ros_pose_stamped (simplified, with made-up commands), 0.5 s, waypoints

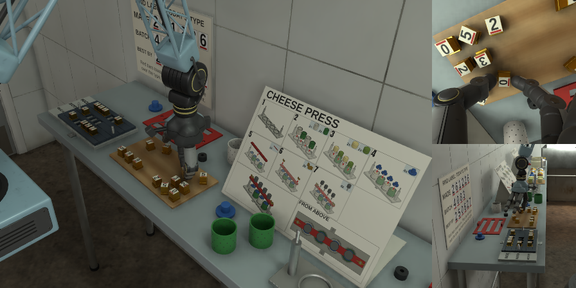R 572 -25 40, 1 5 -100, 47 88 5, 23, tips 0 -24 176, 30 125 157, 0 22 178, -30 123 158. Camera -25 -728 735, 59 58 -56, 71 -71 1
pose: {position: {x: 0.5716, y: -0.0247, z: 0.0401}, orientation: {x: 0.240, y: 0.971, z: 0.025, w: 0.001}}
gripper: {position: 0.0231}
thumb: {thumb_x: 0.0000, thumb_y: -0.0244, thumb_z: 0.1757}
index: {index_x: 0.0303, index_y: 0.1245, index_z: 0.1572}
middle: {middle_x: 0.0000, middle_y: 0.0220, middle_z: 0.1779}
ring: {ring_x: -0.0303, ring_y: 0.1235, ring_z: 0.1582}

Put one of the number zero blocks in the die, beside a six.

pose: {position: {x: 0.5717, y: -0.0246, z: 0.0400}, orientation: {x: 0.240, y: 0.971, z: 0.025, w: 0.002}}
gripper: {position: 0.0139}
thumb: {thumb_x: 0.0000, thumb_y: -0.0194, thumb_z: 0.1757}
index: {index_x: 0.0303, index_y: 0.1245, index_z: 0.1573}
middle: {middle_x: 0.0000, middle_y: 0.0170, middle_z: 0.1779}
ring: {ring_x: -0.0303, ring_y: 0.1245, ring_z: 0.1572}
